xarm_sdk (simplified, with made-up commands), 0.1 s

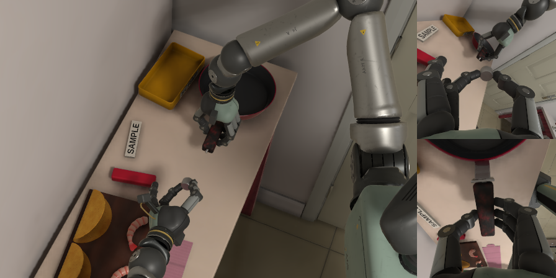R 398 -467 945, 3 8 -100, -95 32 0, 24, tips 0 -22 145, 23 20 146, 0 20 146, -23 20 146. L 467 -265 1020, -30 -92 -23, -76 8 65, 21, tips 0 20 144, 23 -78 145, 0 -18 146, -23 -78 145. Base. Camera 487 479 2426, -4 -53 -85, -100 -3 7
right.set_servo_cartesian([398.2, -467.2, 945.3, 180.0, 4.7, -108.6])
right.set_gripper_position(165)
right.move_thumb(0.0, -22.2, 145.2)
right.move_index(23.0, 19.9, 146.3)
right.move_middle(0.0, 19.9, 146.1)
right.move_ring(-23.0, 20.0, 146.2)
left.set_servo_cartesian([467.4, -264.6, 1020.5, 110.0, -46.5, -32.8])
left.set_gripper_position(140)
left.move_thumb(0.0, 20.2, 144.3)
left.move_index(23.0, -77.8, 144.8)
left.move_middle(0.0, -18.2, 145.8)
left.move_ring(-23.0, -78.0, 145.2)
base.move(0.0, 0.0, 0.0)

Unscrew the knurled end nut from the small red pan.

right.set_servo_cartesian([401.9, -455.8, 928.8, 180.2, 0.9, -108.6])
right.set_gripper_position(64)
right.move_thumb(0.0, 3.4, 134.7)
right.move_index(23.0, 6.3, 142.0)
right.move_middle(0.0, 4.7, 140.5)
right.move_ring(-23.0, 4.8, 140.6)
left.set_servo_cartesian([479.5, -230.1, 1025.4, 109.9, -46.4, -33.0])
left.set_gripper_position(42)
left.move_thumb(0.0, 3.9, 138.0)
left.move_index(23.0, -77.4, 145.0)
left.move_middle(0.0, 5.4, 134.8)
left.move_ring(-23.0, -77.7, 145.3)
base.move(0.0, 0.2, 0.0)
